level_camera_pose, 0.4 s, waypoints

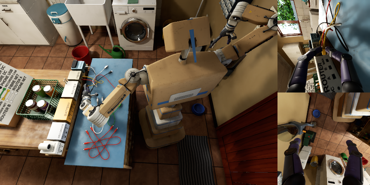R 594 811 849, 0 100 0, -97 0 -24, 126, tips 0 -74 146, 0 74 147. L -456 1003 608, -24 32 92, 10 95 -30, 6, tips 0 12 145, 0 -11 146. Base. Camera 1077, -3 88 48, 100 3 0
R648703462500600500403500476126t500500500i500500500 L386751402476532592510595470006t500500500i500500500 B500500500

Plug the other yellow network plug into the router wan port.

L383753403475523594511597480000t500488495i500520490
